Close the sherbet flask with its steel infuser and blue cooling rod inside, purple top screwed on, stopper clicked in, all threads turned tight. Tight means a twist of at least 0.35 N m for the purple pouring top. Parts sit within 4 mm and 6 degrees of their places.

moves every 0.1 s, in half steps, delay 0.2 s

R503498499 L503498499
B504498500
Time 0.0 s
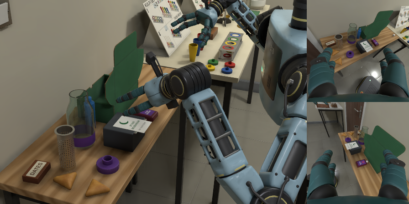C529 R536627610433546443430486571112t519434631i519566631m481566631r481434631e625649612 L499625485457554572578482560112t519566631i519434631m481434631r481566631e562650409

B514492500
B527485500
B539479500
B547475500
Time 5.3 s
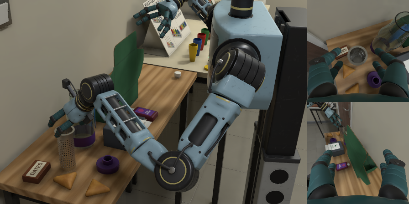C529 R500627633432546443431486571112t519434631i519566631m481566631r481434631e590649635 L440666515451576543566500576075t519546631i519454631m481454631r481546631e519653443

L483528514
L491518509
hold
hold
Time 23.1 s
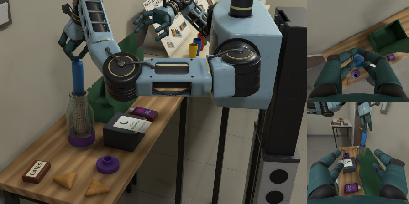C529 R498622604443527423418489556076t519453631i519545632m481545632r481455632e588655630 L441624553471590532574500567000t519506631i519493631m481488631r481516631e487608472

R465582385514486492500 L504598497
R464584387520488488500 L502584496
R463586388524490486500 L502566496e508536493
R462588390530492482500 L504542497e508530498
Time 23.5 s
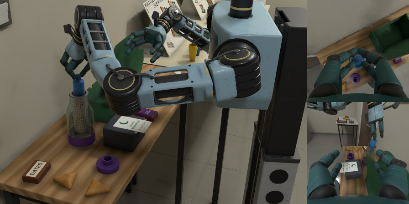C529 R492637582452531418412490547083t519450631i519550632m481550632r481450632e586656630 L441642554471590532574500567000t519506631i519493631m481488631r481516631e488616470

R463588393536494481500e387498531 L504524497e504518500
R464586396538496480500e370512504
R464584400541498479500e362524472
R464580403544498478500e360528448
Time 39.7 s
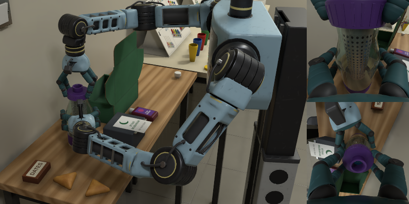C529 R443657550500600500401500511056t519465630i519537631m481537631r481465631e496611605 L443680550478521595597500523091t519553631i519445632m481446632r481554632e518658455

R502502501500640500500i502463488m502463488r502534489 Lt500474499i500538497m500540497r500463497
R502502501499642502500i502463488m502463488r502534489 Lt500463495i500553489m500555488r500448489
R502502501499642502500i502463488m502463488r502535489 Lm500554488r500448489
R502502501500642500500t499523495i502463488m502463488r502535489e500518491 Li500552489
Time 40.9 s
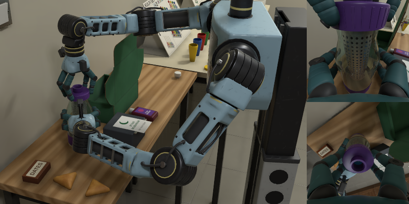C529 R443658550500600500580500560056t519464630i519537631m481537631r481464631e497616604 L443680550478521595597500523082t519548631i519450632m481450632r481549632e518658455

R503502504502640501500i502463488m502463488r502535489
R504502502502642501500i502463488m502463488r502535489
R504502502500642500500i502463488m502463488r502535489
R503502504500642500500i502463488m502463488r502535489e499502497
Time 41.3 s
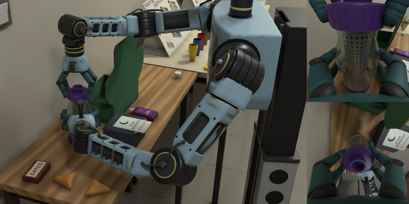C529 R443658551500600500600500494056t519464630i519537631m481537631r481464631e497617603 L443680550478521595597500523082t519548631i519450632m481450632r481549632e518658455

R503502504500640500500i502463488m502463488r502535489
R504502502500640500500i502463488m502463488r502535489e498498499
R504502502500640500500i502463488m502463488r502535489
R504502502500642500500i502463488m502463488r502535489
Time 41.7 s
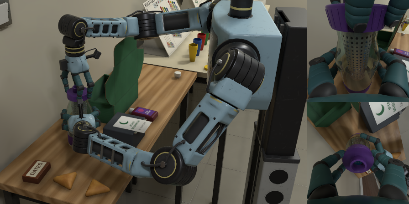C529 R443658551500600500564500423056t519464630i519537631m481537631r481465631e497618603 L443680550478521595597500523082t519548631i519450632m481450632r481549632e518658455

R504502502501630498500i502463488m502463488r502535489
R504502502501608498500i502463488m502463488r502535489
R504502502500576500500i502463488m502463488r502535489
R504502502500544500500i502463488m502463488r502535489
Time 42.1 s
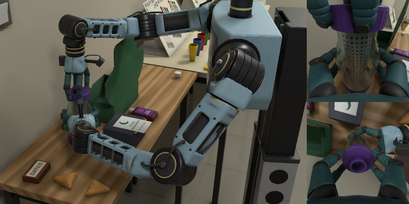C529 R443658551500600500480500402056t519464630i519537631m481537631r481465631e497619603 L443680550478521595597500523082t519548631i519450632m481450632r481549632e518658455

Ri502463488m502463488r502535489
Ri502463488m502463488r502535490
Ri502463488m502463488r502535490
Ri502463488m502463488r502535490
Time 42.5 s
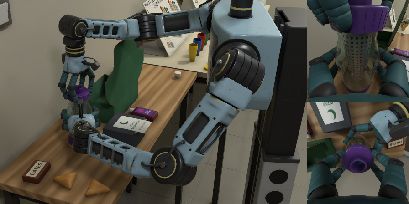C529 R443658551500600500448500414056t519464630i519537631m481537631r481465631e498621602 L443680550478521595597500523082t519548631i519450632m481450632r481549632e518658455

R502498501500500500500i502463488m502463488r502535489
Ri502463488m502463488r502535490
Ri502463488m502463488r502535490
Ri502463488m502463488r502535489
Rt499520497i502468491m502468491r502530492
R504500502500492500500t500508499i501486498m501486498r501513498
R504502502500480500500t500499500i500501500m500501500r500499500
R504502502500446500500t500497500i500503500m500503500r500497500
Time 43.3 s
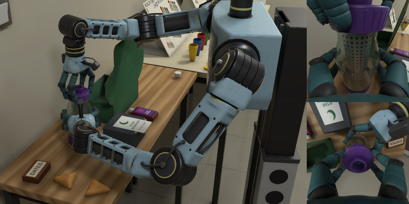C529 R443658551500600500448500415056t519464631i519537631m481537631r481464631e498620602 L443680550478521595597500523082t519548631i519450632m481450632r481549632e518658455

R502502501500410500500t500495500i500504500m500504500r500495500
R502502501500380500500t500492500i500506500m500506500r500492500
R502500501500368500500t500494500i500506500m500506500
R501498503500364500500i500503500m500503500r500496500
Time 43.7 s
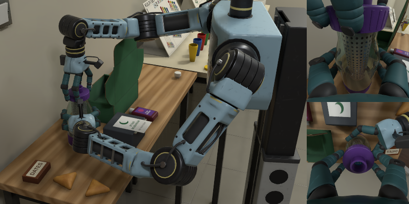C529 R443658551500600500479500402065t519460631i519541631m481541631r481461631e498620603 L443680550478521595597500523082t519548631i519450632m481450632r481549632e518658455

R500498500500362500500r500499500
R500498500500362500500i500499500m500499500
R501500498500362500500
R503498499500362500500
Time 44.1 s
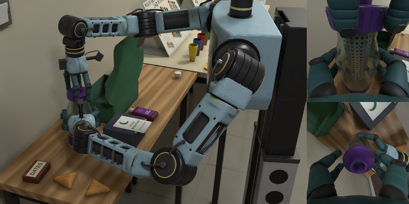C529 R443658551500600500545500411073t519456631i519545631m481545631r481456631e497617604 L443680550478521595597500523082t519548631i519450632m481450632r481549632e518658455

R503500499500362500500
R502498501500364500500
R502498501499364502500
R503498499499364502500 Li501552489m501553488r501449489
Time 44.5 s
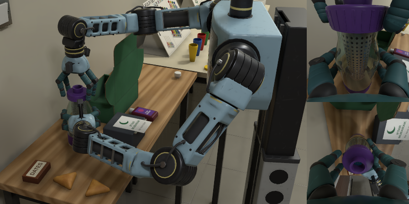C529 R443658551501600500598499480073t519456631i519544631m481544631r481456631e497615604 L443680550478521595597500523082t519548631i519450632m481450632r481549632e518658455

R503500499499362502500 Li501552489m501553488r501449489
R503500499500362500500 Li501552489m501553488r501449489
R502498501500362500500 Li501552489m501553488r501449489
R503498499500362500500 Li501552489m501553488r501449489
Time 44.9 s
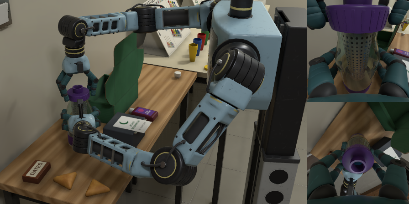C529 R443658551500600500583500555073t519456631i519544631m481544631r481456631e497613605 L443680550478521595597500523082t519548631i519450632m481450632r481549632e518658455

R502500501500362500500 Li501552489m501553488r501449489
R502500501500362500500 Li501552489m501553488r501449489
R504498502500364500500 Li501552489m501553488r501449489
R504498502500364500500 Li501552489m501553488r501449489
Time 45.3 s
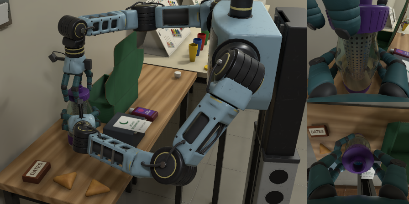C529 R443658550500600500519500598073t519456631i519544631m481544631r481456631e496611605 L443680550478521595597500523082t519548631i519450632m481450632r481549632e518658455

R504498502498364499500 Li501552489m501553488r501449489
R503500499498362499500 Li502552489m501553488r502449489
R503500499498362499500e502500501 Li502552489m502553488r502449489
R502498501499362502500 Li502552489m502553488r502449489
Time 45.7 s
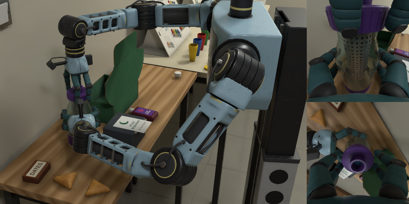C529 R443658551500600500444500583073t519456631i519544631m481544631r481456631e496610605 L443680550478521595597500523082t519548631i519450632m481450632r481549632e518658455

R502498501499364502500 Li502552489m502553488r502449489
R502498501500380500500 Li502552489m502553488r502449489
R502500501500400500500 Li502552489m502553488r502449489
R502500501500434500500 Li502552489m502553488r502449489
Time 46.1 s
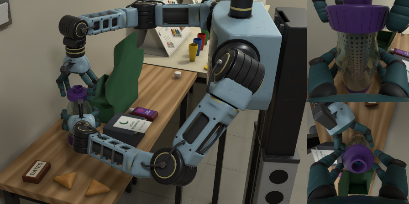C529 R443658551500600500402500519073t519456631i519544631m481544631r481456631e496609606 L443680550478521595597500523082t519548631i519450632m481450632r481549632e518658454

Li502552489m502553488r502449489
Li502552489m502553488r502449489
Li502552489m502553488r502449489
Lt499465495i502552489m502553488r502449489
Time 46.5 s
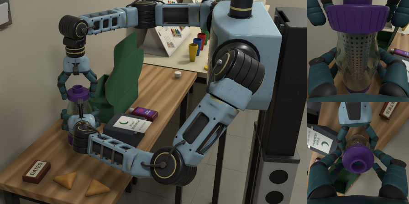C529 R443658551500600500402500482073t519456631i519544631m481544631r481456631e496609606 L443680550478521595597500523082t519548631i519450632m481450632r481549632e518658454

Li502552489m502553488r502449489
R502500501500502500500t500510500i500491500m500491500r500510500 Li502552489m502553488r502449489
R502500501500510500500t500507500r500509500 Li502552489m502553488r502449489
R503500499500530500500t500503500i500498500m500498500r500502500 Li502552489m502553488r502449489
R503498499500566500500t499500500m500499500r500501500 Li502552489m502553488r502449489
R503498499500600500500t500514498i500480497m500480497r500520497 Li502552489m502553488r502449489
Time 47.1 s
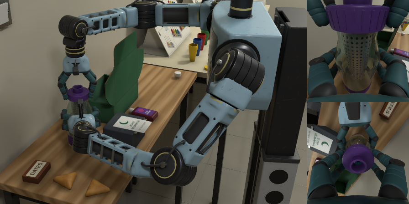C529 R443658551500600500401500485062t519461631i519540631m481539631r481462631e496609606 L443680550478521595597500523082t519548631i519450632m481450632r481549632e518658454

R502500501500622500500t500527494i500461489m500461489r500539489 Li502552489m502553488r502449489
R502500501500630500500t500534489i500450480m500450479r500549479 Li502552489m502553488r502449489
R502500501500630500500t500532490i500453481m500452480r500546480 Li502552489m502553488r502449489
R502498501500632500500t499530491i500455483m500454482r500544482 Li502552489m502553488r502449489
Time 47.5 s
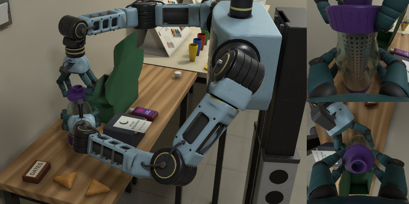C529 R443658551500600500408500539057t519464630i519537631m481537631r481465631e496609606 L443680550478521595597500523082t519548631i519450632m481450632r481549632e518658454

R502498501500632500500t499528493i500457485m500457484r500541484e499514493 Li502552489m502553488r502449489
R502498501500632500500t499526494i500459487m500459486r500539486 Li502552489m502553488r502449489
R502498501500632500500i500461487m500460487r500538487 Li502552489m502553488r502449489
R502498501500632500500t500525494i500461488m500461487 Li502552489m502553488r502449489
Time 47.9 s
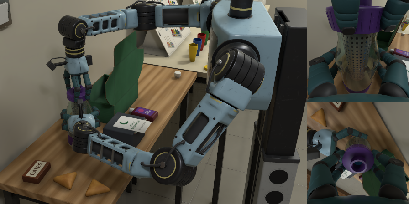C529 R443659550500600500460500591056t519465630i519537631m481537631r481465631e496610605 L443680550478521595597500523082t519548631i519450632m481450632r481549632e518658455

R502498501500632500500r500537487 Li502552489m502553488r502449489
R502498501500632500500i500462488 Li502552489m502553488r502450489
R502498501502632501500 Li502552489m502553488r502450489
R502498501502632501500 Li502552489m502553488r502450489
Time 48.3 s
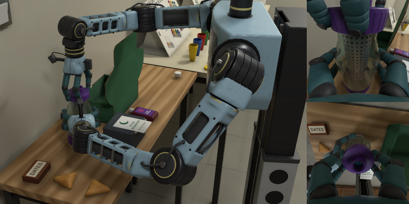C529 R443659550500600500534500594056t519465630i519537631m481537631r481465631e496612605 L443680550478521595597500523082t519548631i519450632m481450632r481549632e518658455

R503498504500630500500 Li502552489m502553488r502450489
R503498504500630500500 Li502552489m502553488r502450489
R503498504500632500500 Li502552489m502553488r502450489
R504498502502632501500 Li502552489m502553488r502450489
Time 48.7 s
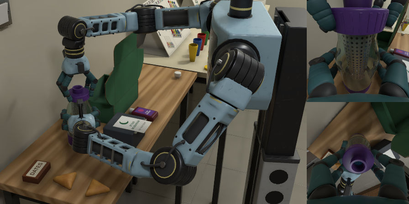C529 R443659550500600500584500554056t519465630i519537631m481537631r481465631e497613604 L443680550478521595597500523082t519548631i519450632m481450632r481549632e518658455

R504498502502632501500 Li502552489m502553488r502450489
R504498502500626500500t499524495m501462488r501536488 Li502552489m502553488r502450489
R504498502500612500500 Li502552489m502553488r502450489
R504498502500594500500e503514495 Li502552489m502553488r502450489
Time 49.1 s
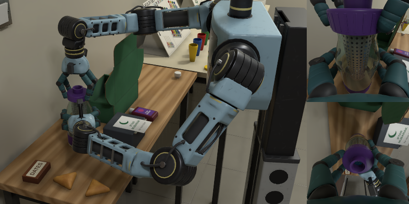C529 R443659551500600500598500481056t519465630i519537631m481537631r481465631e497615604 L443680550478521595597500522082t519548631i519450632m481450632r481549632e518658455

R504498502500572500500 Li502552489m502553488r502450489
R504498502500556500500 Li502552489m502553488r502450489
R504498502500546500500i501462488m501461487 Li502552489m502553488r502450489
R504498502500542500500 Li502552489m502553488r502450489
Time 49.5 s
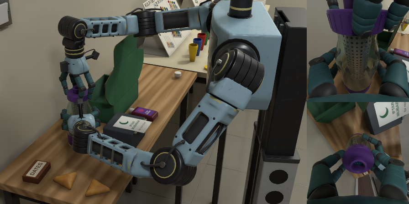C529 R443659551500600500569500428056t519464630i519537631m481537631r481465631e497617604 L443680550478521595597500522082t519548631i519450632m481450632r481549632e518658455

R504498502500542500500 Li502552489m502553488r502450489
R504498502500542500500 Li502552489m502553488r502450489
R504498502500542500500 Li502552489m502553488r502450489
R504498502500542500500 Li502552489m502553488r502450489
